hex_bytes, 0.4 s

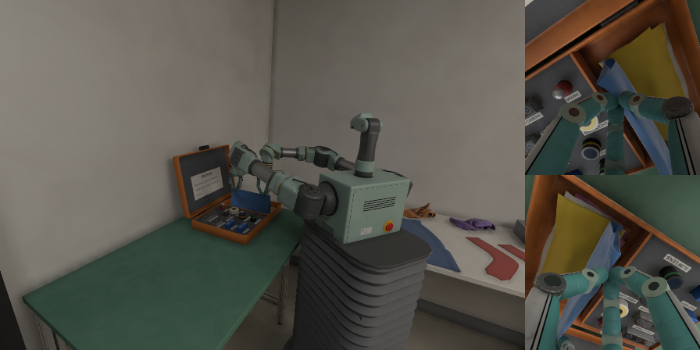R 26 474 1244, -6 100 4, -43 1 -90, 0, tips 0 -14 145, 6 0 147, -4 1 147. L -137 479 1323, -9 99 7, 43 -3 90, 2, tips 0 16 144, 4 1 147, -6 1 147. Base. Camera 622, 1 28 96, 100 -4 0

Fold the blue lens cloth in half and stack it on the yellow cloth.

8087ED83C80D8077FFEDD8008008008008008008008008007F780E83A800800800E64800800800800800800800800800800800800
